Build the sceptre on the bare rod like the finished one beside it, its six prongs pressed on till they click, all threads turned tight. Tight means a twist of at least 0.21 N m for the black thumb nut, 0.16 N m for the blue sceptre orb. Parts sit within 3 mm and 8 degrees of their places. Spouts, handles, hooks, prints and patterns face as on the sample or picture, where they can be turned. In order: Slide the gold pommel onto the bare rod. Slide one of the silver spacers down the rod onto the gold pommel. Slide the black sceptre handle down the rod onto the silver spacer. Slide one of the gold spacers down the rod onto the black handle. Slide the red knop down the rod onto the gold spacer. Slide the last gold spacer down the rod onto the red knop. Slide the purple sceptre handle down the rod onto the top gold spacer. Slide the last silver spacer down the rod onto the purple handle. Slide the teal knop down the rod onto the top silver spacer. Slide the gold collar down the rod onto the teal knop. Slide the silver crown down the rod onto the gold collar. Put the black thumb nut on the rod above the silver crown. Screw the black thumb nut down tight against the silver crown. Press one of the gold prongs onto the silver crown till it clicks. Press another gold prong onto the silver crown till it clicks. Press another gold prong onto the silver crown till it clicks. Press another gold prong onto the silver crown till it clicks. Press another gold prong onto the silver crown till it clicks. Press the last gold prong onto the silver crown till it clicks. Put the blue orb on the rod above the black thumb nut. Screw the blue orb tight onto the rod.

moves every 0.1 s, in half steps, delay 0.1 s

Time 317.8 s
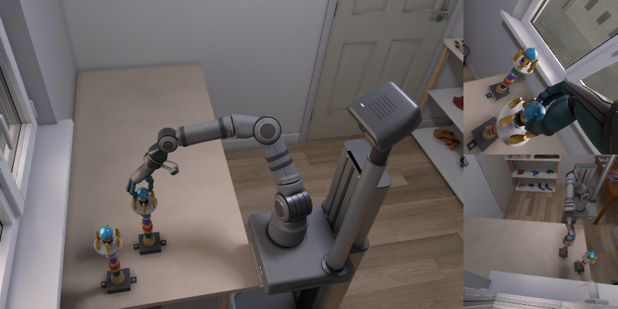C545 R438788487499600500410499456033t513514605i520561605m505560605e537733510

R503504499501588498500
R502506501501624498500
R502504501500642500500
R501502503499648502500
R501500503499650502500t504517497
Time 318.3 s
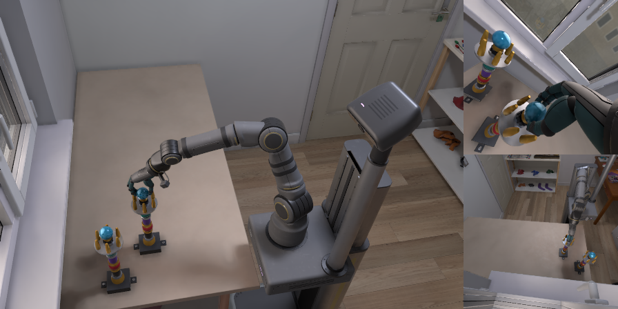C545 R438788487501600500403501526033t510515604i520562605m505562605e539723490

R499500502501652503500e435522453
R499500502504652502500
R500500500504652502500
R500500500504644500500
R501502498503608499500
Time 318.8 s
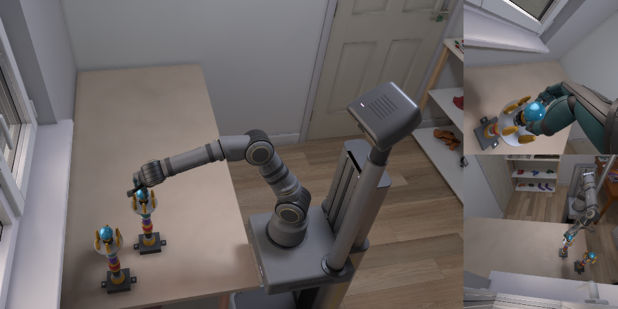C545 R438788488500600499469501595033t511515605i520561605m505561605e524730482

R501502498503564499500
hold
Rt504517496
hold
hold
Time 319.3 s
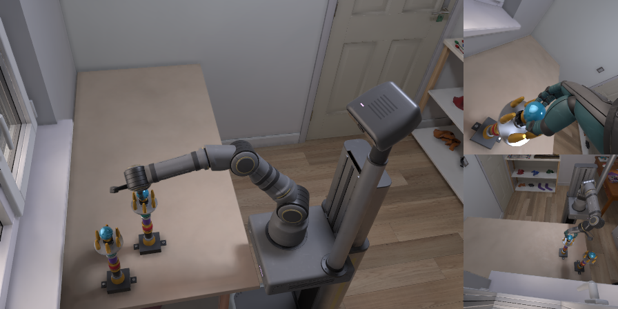C545 R438788488500600501496499600033t512515605i520561605m505561605e518735479

Rt501509499i499496499m500495499
R498500499t499500500i500499500m500499500
Rt499499500i500501500m500501500
Rt500498500i500501500m500501500
Rt500498500i500502500m500502500
R500500500500492500500t500497500i500502500m500502500
R499500502500456500500t500494500i500508500m500508500
R499500502500412500500t501496500i500506500m501509500
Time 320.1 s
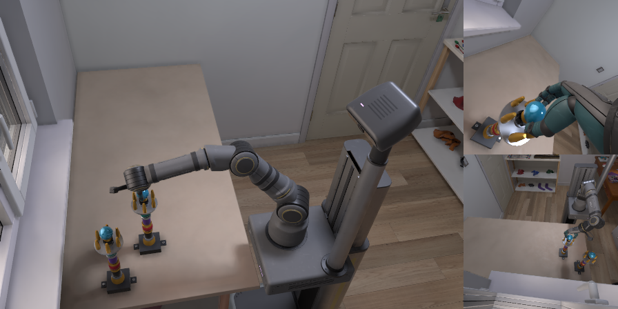C545 R438788487500600500496500600040t512512605i521564605m505564605e518735479

R499498502499376502500m501506500e598434536
R502498501497358501500m501501500
R503498499500354500500
R503500499500352500500
R500500500500352500500
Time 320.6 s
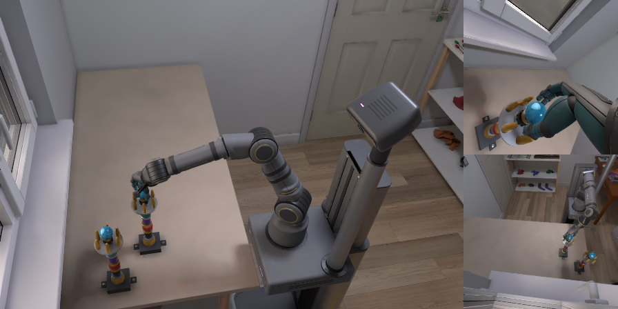C545 R438788487501600499430501571050t513508605i521570605m506571605e533725485

R499500502499352502500e530510588
R497498503498352504500
R496494505496352505500
R496488505496352505500
R496488505497352503500t500503500i499497500m500497500
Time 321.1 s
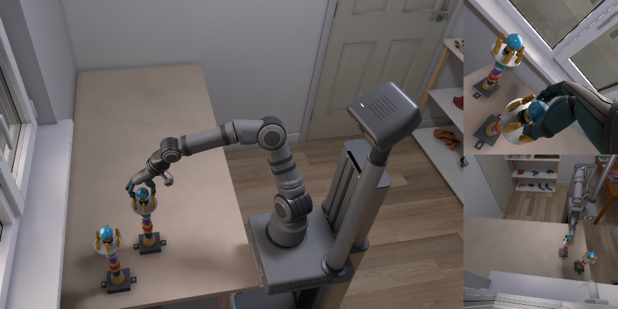C545 R438789487502600501402502481050t513508605i521570605m506571606e539727501

R498492504497352503500t500505500i500495500m500495500
R498498504497358501500i500495500m500495500
R501504503496396500500t500505500i500495500m500495500
R499506502498438499500t500504500i500495500m500494500
R502504501t500504500i500495500m500494500
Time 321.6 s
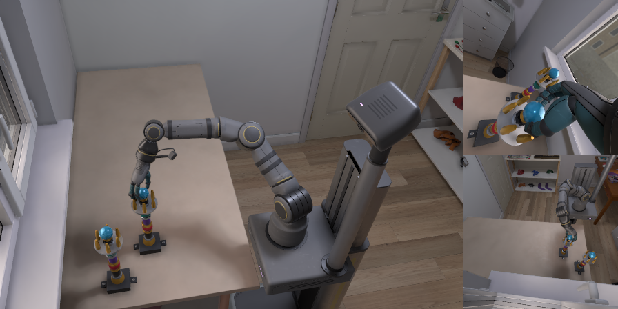C545 R438788487500600500462500407038t513513605i520564605m506565606e522750516

R500500500500500500500t500499500i499500500m500497500
R500500500500542500500t500505499i500497500m500497499e539474516
R500500500500588500500t500512498i499495499m500495498
R502500501500624500500t501517496i499492498m499493497
R502500501500642500500t502516497
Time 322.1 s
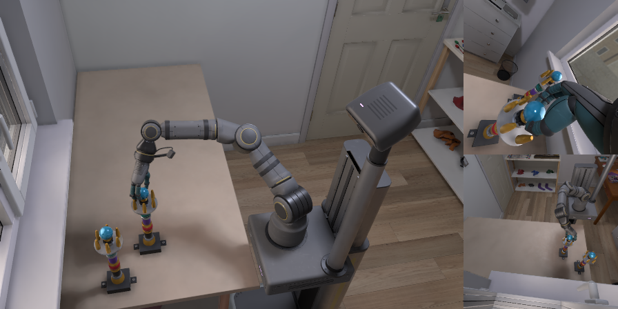C545 R438788487500600500453500412035t512514604i520563605m506562605e525748517

R500502500500646500500t502517497i499491499m500492498
R500504500500648500500
R500502500500648500500
R500500500499648502500e510444366
R500500500499648502500
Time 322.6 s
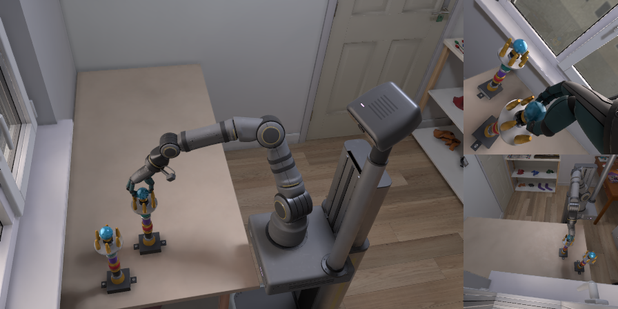C545 R438788487501600501401501488034t511515604i520562605m506562605e539726499

R500500500501650503500
R500500500504650502500t505516497i499491498m499491498
R498500499504650502500
R498500499504650502500
R498500499504644500500t502513498i499493499m500494499
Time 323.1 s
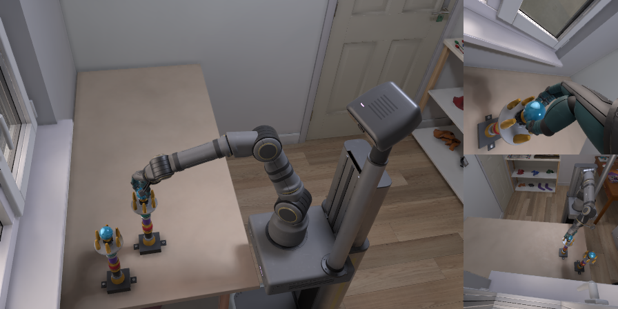C545 R438788488500600499443501582033t513515604i520562605m505561605e529727483

R499500497504606500500t501505500i500498500m500499500
Rt500501500i500501500m500501500
Rt501500500i500502500m500502500
Rt501499500i500503500m500502500
Rt501498500i500503500m500503500
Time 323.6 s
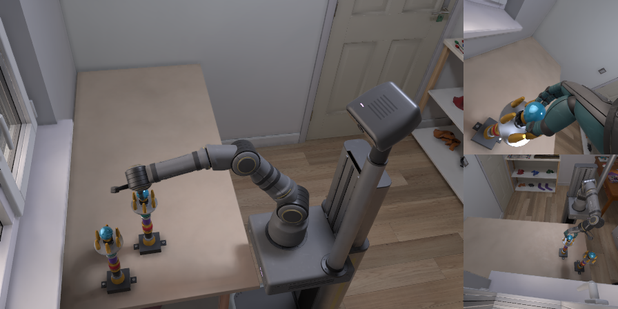C545 R438788487499600500495500600037t511513605i520563605m505563606e518734479

Rt501495500i500506500m500506500
Rt501494500i500506500m500506500
Rt501496500
hold
R500500500498494499500e502500510
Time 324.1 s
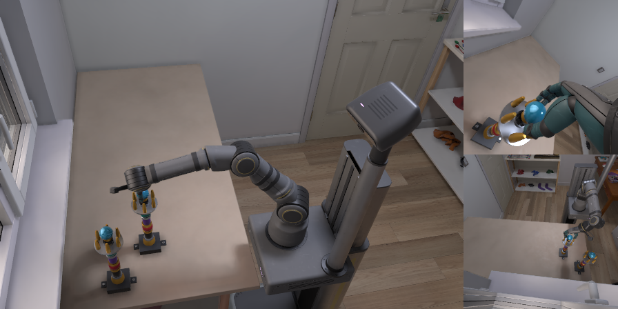C545 R438788487500600501496499600049t512508605i520570605m505570606e518735479

R499500502498456499500e533474520
R499500502500414500500
R501498503500376500500
R503498499500360500500
R503498499500354500500
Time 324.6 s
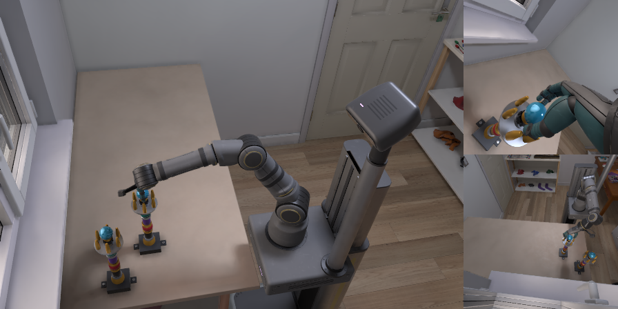C545 R438788487500600500454500589049t513508605i520570605m505570606e530727483

R501500498500352500500
R500500500499352502500e553486559
R498500504499352502500
R496498505498354504500
R496494505498352504500
